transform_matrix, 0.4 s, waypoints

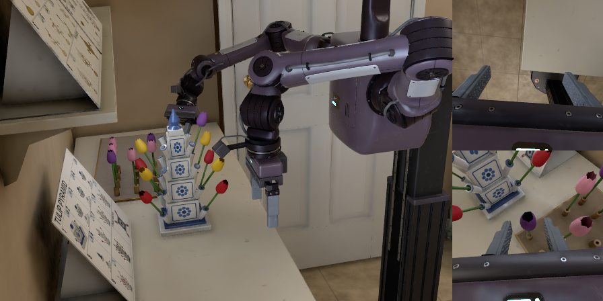R 548 -387 178, 41 61 -68, 83 -56 0, 47. L 444 334 298, 0 0 -100, 0 -100 0, 110. Base. Camera 703 1285 852, -17 -90 -40, -98 21 -5
right matrix: 0.379 0.830 0.409 0.548 0.563 -0.557 0.610 -0.387 0.735 -0.001 -0.678 0.178; gripper: 0.047
left matrix: 1.000 0.000 -0.002 0.444 0.000 -1.000 0.000 0.334 -0.002 0.000 -1.000 0.298; gripper: 0.110
base: 0.000 0.000 0.000

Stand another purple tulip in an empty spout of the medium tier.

right matrix: 0.379 0.829 0.410 0.559 0.562 -0.559 0.610 -0.370 0.735 -0.001 -0.678 0.145; gripper: 0.026
left matrix: 1.000 0.000 -0.002 0.445 0.000 -1.000 -0.001 0.334 -0.002 0.001 -1.000 0.298
